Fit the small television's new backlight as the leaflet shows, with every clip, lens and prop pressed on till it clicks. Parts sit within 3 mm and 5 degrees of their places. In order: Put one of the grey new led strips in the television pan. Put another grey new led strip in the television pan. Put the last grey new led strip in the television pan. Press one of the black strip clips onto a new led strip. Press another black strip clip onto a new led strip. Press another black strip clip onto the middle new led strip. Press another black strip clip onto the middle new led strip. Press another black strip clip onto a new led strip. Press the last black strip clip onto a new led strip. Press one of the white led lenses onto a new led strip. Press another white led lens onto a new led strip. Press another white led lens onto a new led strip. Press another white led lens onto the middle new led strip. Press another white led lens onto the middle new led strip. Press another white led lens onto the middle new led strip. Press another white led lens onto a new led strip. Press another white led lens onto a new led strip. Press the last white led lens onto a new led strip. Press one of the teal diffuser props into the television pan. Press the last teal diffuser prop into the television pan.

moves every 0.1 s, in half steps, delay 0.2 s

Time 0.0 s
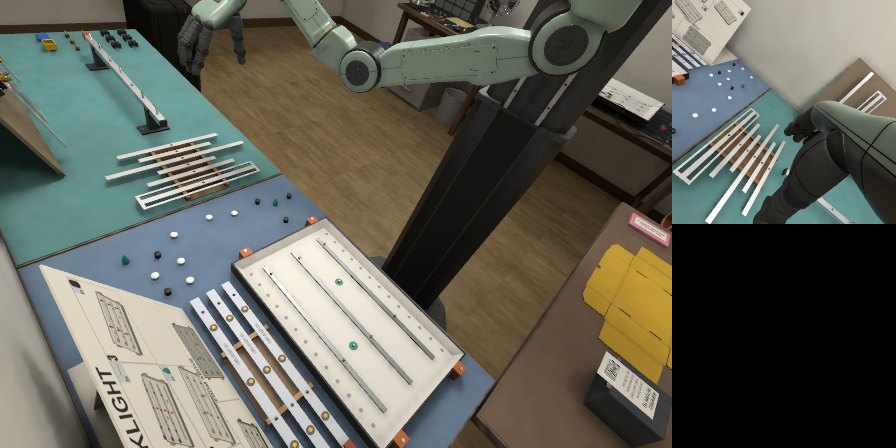C544 R452602468500600500435500424115t519487648i527625649m505626650r484626645e538582464

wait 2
Ri501500500m501500500r500488501
Ri502500500m502500500r500451492
Ri503500500m502500500r502430465
Rm502500500r503442438
Rr503474446
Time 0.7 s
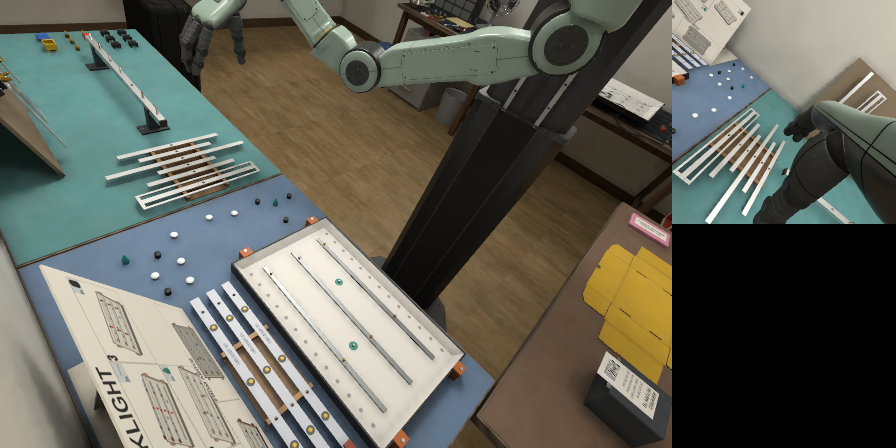C544 R452602468500600500435500424115t519487648i529625649m507626650r483590643e538582464

Rr501495471
hold
hold
B495500500
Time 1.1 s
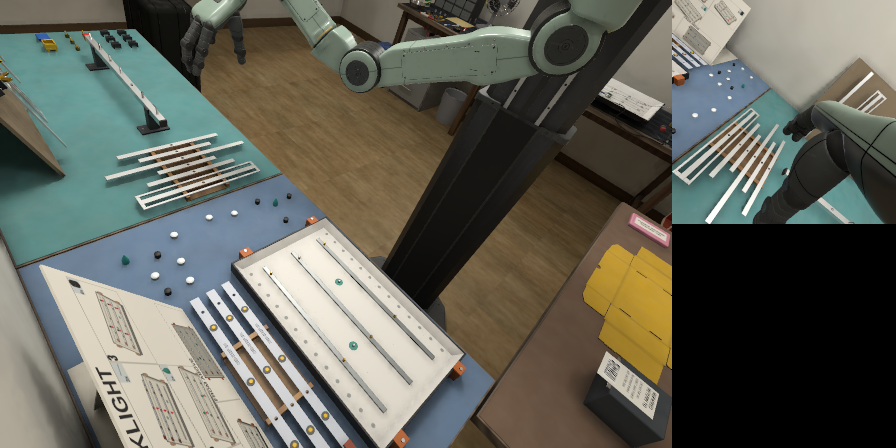C544 R452602468500600500435500424115t519487647i530625649m508626650r486548581e538582464

B485500500
B476500500
B474500500
B483500500
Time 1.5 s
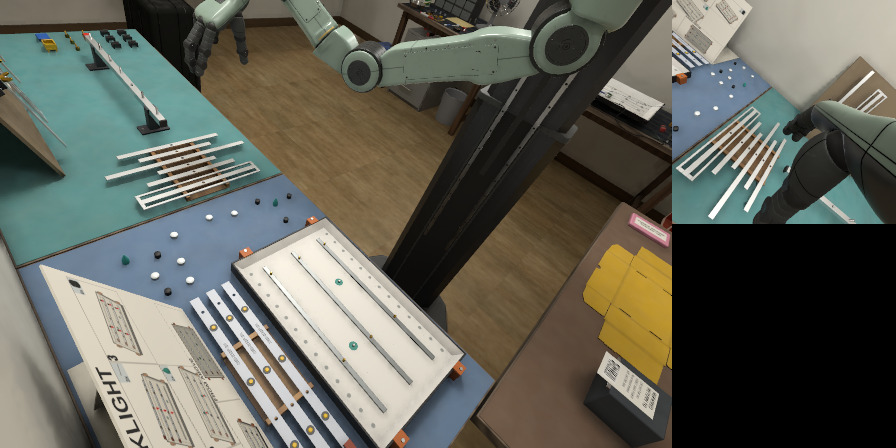C544 R454602470500600500435501424115t519487647i530625649m508626650r487548580e540582466

hold
hold
hold
hold
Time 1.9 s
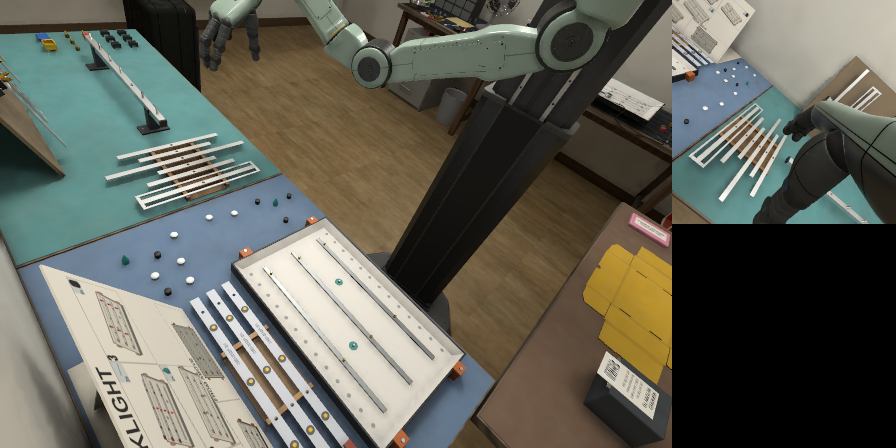C544 R459601476500600500435500424115t519487647i530625649m508626650r487548580e545582472

hold
hold
hold
hold
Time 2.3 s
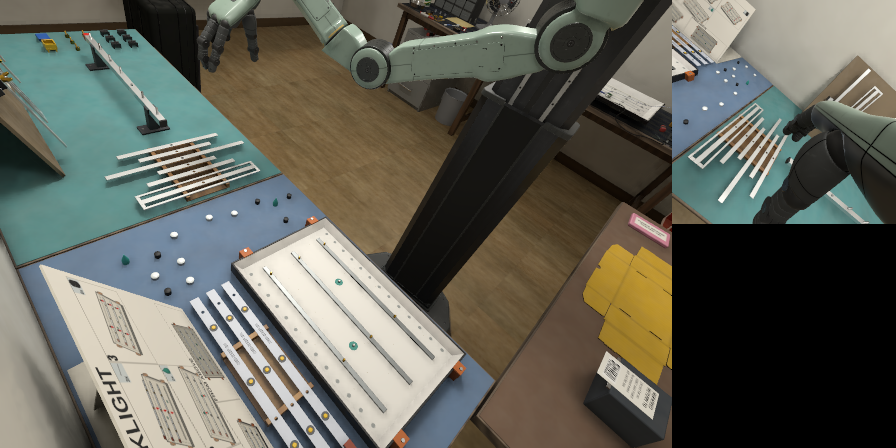C544 R459601476500600500435500424115t519487647i530625649m508626650r487548580e545582471

hold
R503498500i500499500
R506496489t500504501i500494501m500496500
R510498472t500507501i500491501m500493500
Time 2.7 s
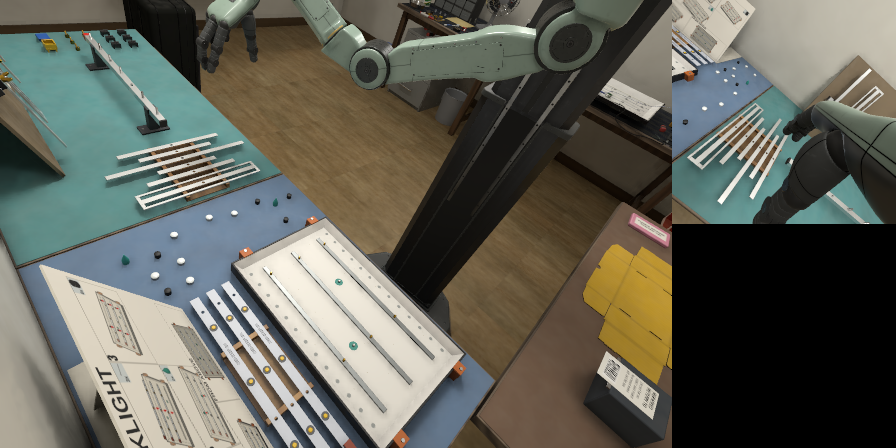C544 R458602475500600500435500424115t519487647i530625649m508626650r487548580e545582471

R519508448t500510501i500489500m500490500
R528516427t500510500i500490500m500490500
R536524411500502500500t500510500i500490500m500489500
R538526402t500510500i500490500m500489500
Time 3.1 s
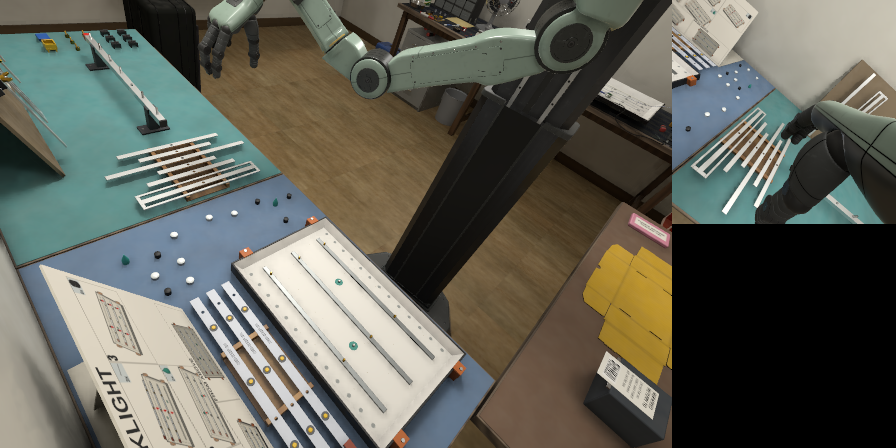C544 R461602467500600500435500424100t520496649i530613650m508617650r487548580e546586468

R538530399498502499500t500510500i500489500m500489500
R537530401497504500500t500511500i500489500m500489500
R538530402497504500500t500511500i500489500m500489500
R539528401t500510500i500490500m500489500
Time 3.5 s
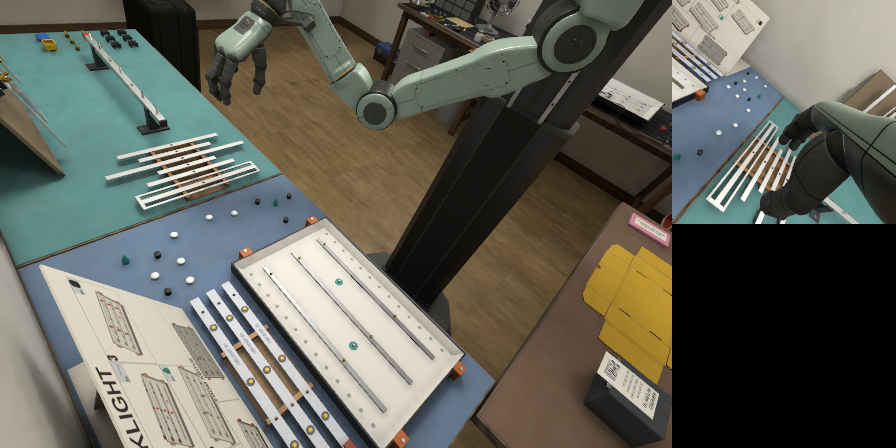C544 R469608446499600500433500426073t520509649i530599650m508603650r487548580e553600456

R539530401498502499500t500510500i500490500m500490500
R538530402498504499500t500509500i500489500m500490500
R538530402497504500500t500510500i500489500m500490500
R539530401t500510500i500489500m500489500
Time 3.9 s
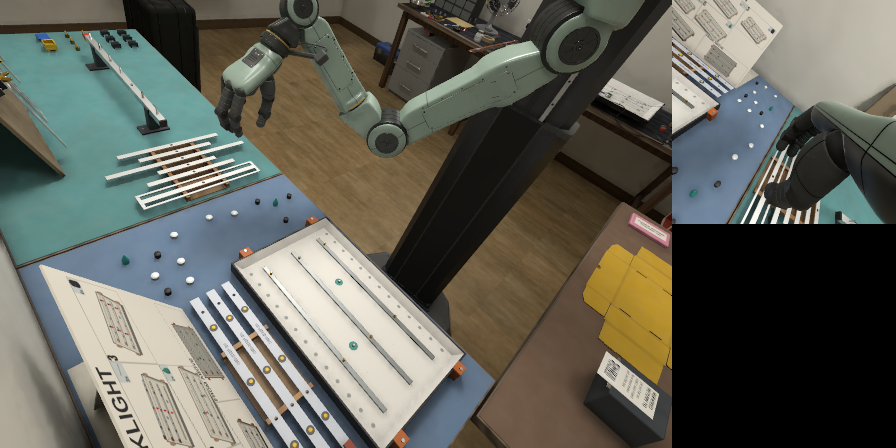C544 R478615424499600499431499427047t520522649i530586650m508589650r487548580e561611444

R539530401499502502500t500510500i500494500m500489500
R538530402499504502500t500510500i500496500m500495500
R538530402t500504500m500496500
R538528402498504499500t500504500
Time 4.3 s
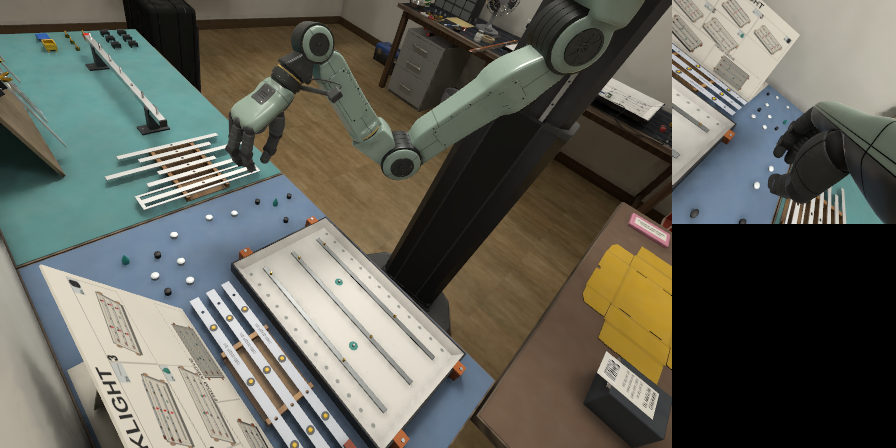C544 R486622402498600499429498429022t520534649i530574650m508575650r487548580e571618433

R538528402497504500500t500502499i500498499m500497499r500500499
R538530399499504502500t500507498i500496499m500496499r500500497
R539530401t500501500i501500500m501500500r500501500
R538528402499502502500r500500501
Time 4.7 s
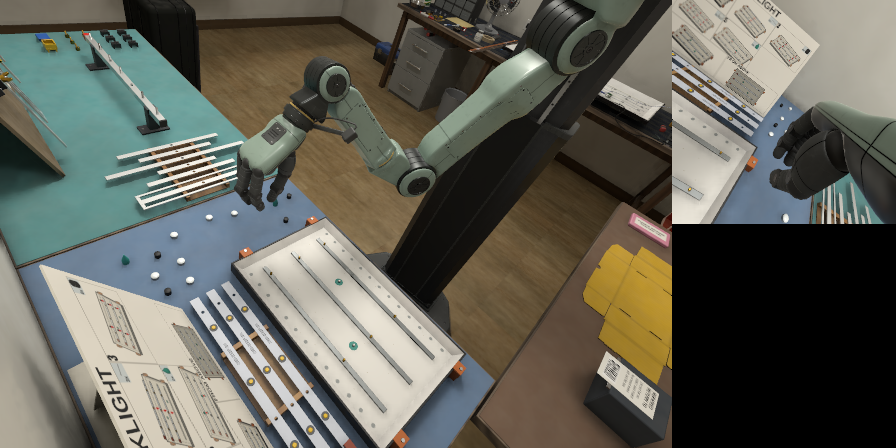C544 R495628380498600498427497432014t520539648i530572650m508572650r487548580e580623424

R538530402497504500500i500502500m500502500
R538530402497504500500
R538530402497502503500
R539530401497502503500
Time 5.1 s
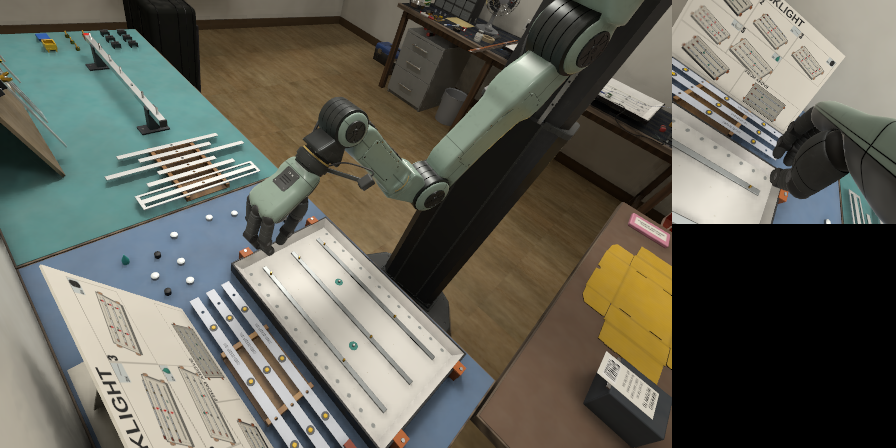C544 R503635358498600498425497434014t520539649i531573650m508573650r487548580e587625416

R539528401499504502500
R538528402
R538530402497502500500
R537530404497502500500
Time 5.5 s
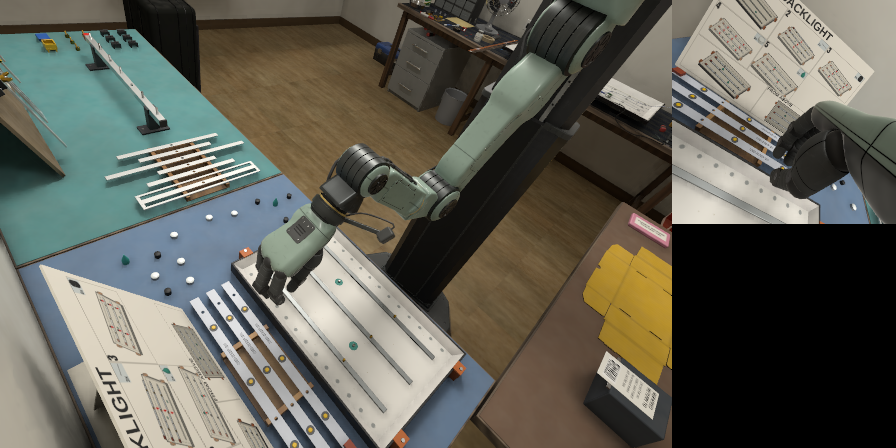C544 R512641336496600498424496435014t520539649i531573650m508573649r487548580e593626409

R533528411
R529526423
R520524447
R512518469
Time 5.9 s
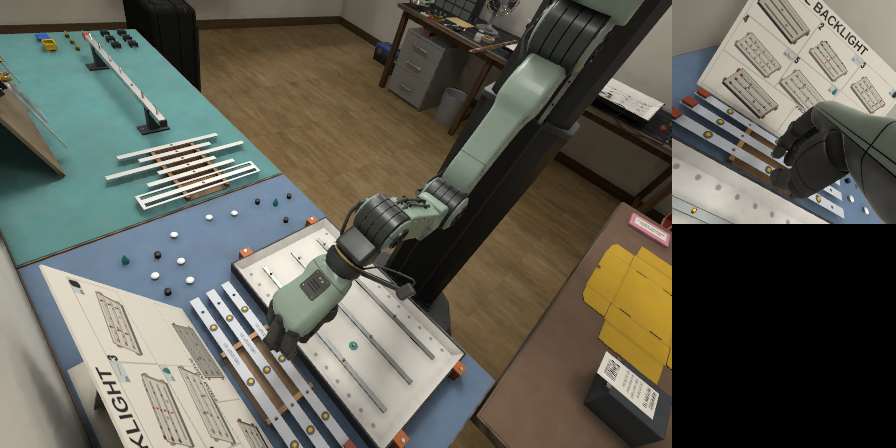C544 R520648315496600497423496436014t520539649i531573650m508573649r487548580e595624401

R504510488
hold
hold
R500500500
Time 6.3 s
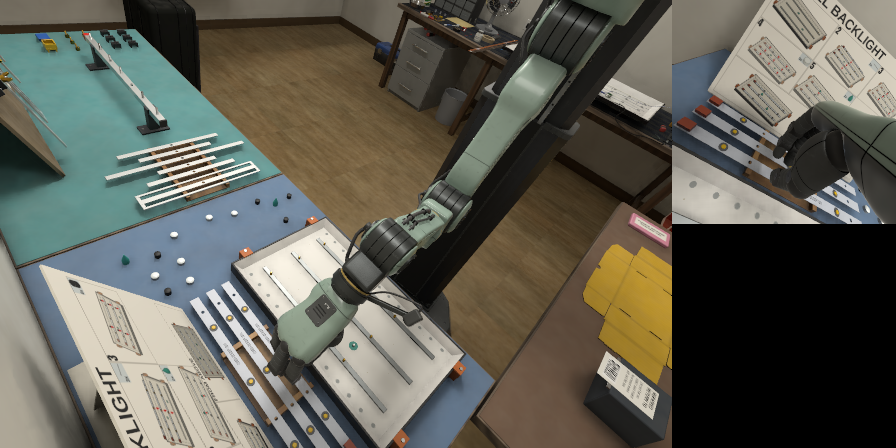C544 R522651309496600497423495436014t520539649i531573650m508573649r487548580e596622397

R500502500
R498514499
R497526500
R497532500
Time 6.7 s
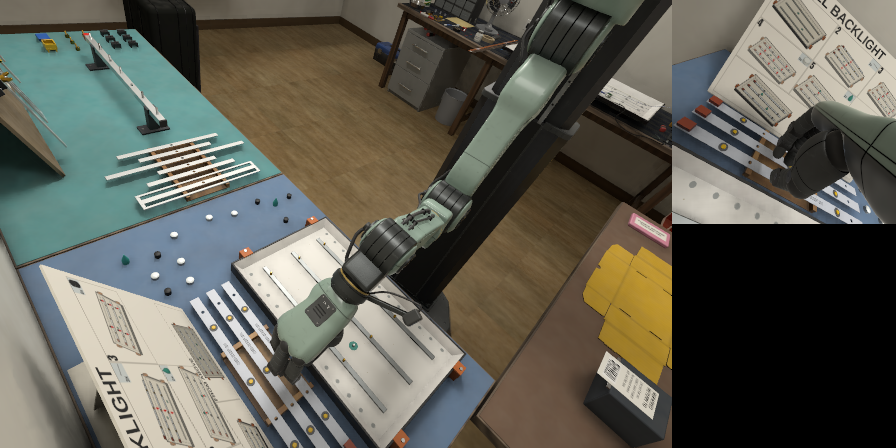C544 R522652309496600497423495436014t520539649i531573650m508573649r487548580e596623397

R496532499
R497526500
R500518500t500502500i500499500m500499500
R500510500t500505500i500496500m500496500
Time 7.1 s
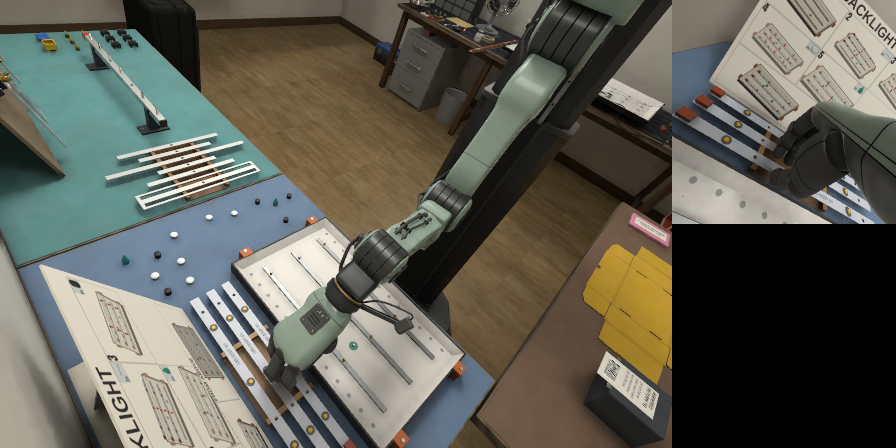C544 R521659309496600497423495436014t520539649i531573650m508573649r487548580e597623398

R500504500t500505500
Rt500500499i500496500m500501500
R500504500t500504499i500500499m500499500
Rt500508498i499498499m500497499r500500498
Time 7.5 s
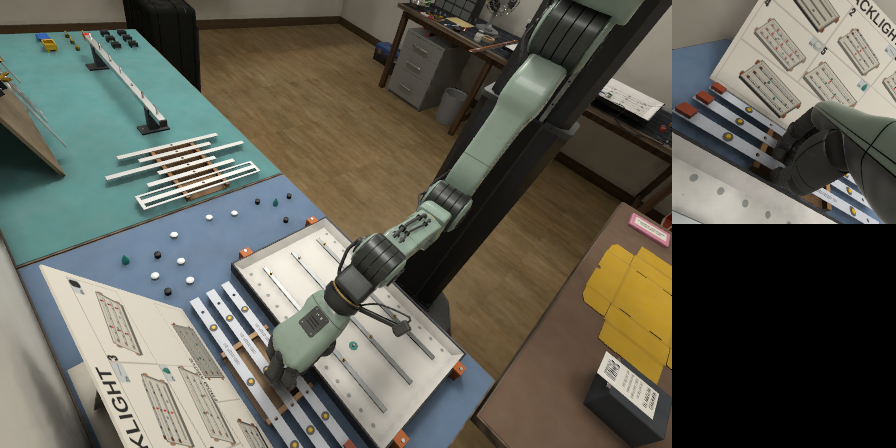C544 R521660309496600496423495436011t520541649i531570650m508571650r487548580e597623399

Ri499499499r500500496
hold
R500502500t501506498i500498499r500500496
Rm500496498r500501497
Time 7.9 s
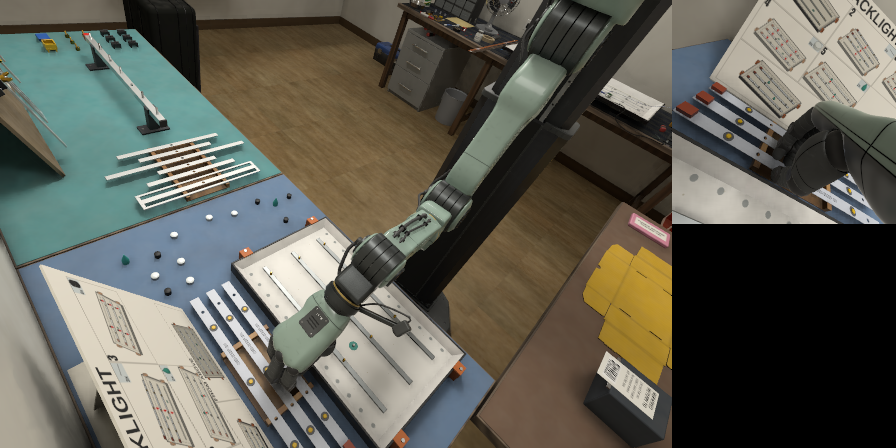C544 R521660309496600496423495436009t519543649i530570649m508572650r487548577e597623399

R500502500
R500500500
hold
R500500500i500499500m499499500r500500499
